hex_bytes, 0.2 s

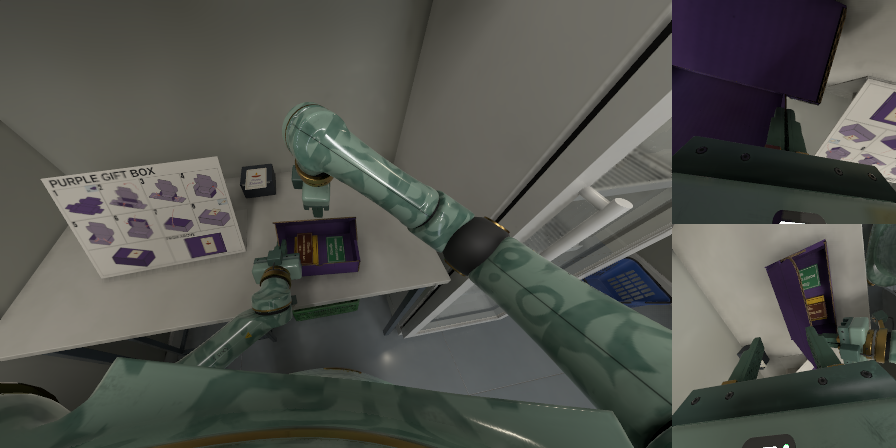R -39 361 357, -5 93 36, -2 36 -93, 59. L -154 534 348, -11 33 94, -99 3 -13, 2. Base. Head 5 52. Camera 1493, 0 78 62, 100 0 0

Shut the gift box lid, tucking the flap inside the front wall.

7617EB8007C8812718759800800800800800800F8D800800800800800
